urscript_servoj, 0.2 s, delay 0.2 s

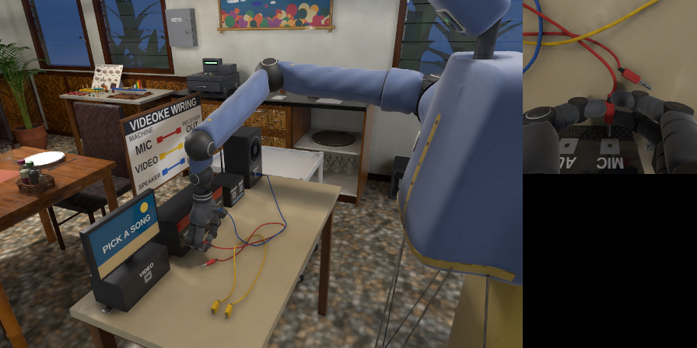R joints 96 16 -112 94 -69 2 90, 778 17 45, 4 0 -100, 22 97 0, 6, tips 0 -16 157, 15 10 159, -15 15 160. Torso joints 678. Base. Camera 351 916 747, 22 -88 -42, -97 -23 -3
servoj([1.6831, 0.2797, -1.9542, 1.6336, -1.2092, 0.0432, 1.5757])
rq_move(245)
set_thumb([0.000, -0.016, 0.157])
set_index([0.015, 0.010, 0.159])
set_middle([-0.015, 0.015, 0.160])
set_torso([0.678])
set_base([0.000, 0.000, 0.0000])

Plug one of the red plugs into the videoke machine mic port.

servoj([1.6814, 0.2735, -1.9547, 1.5925, -1.2096, 0.0558, 1.5424])
rq_move(255)
set_thumb([0.000, -0.004, 0.149])
set_index([0.015, 0.000, 0.153])
set_middle([-0.015, 0.002, 0.153])
set_base([0.000, 0.000, -0.0003])
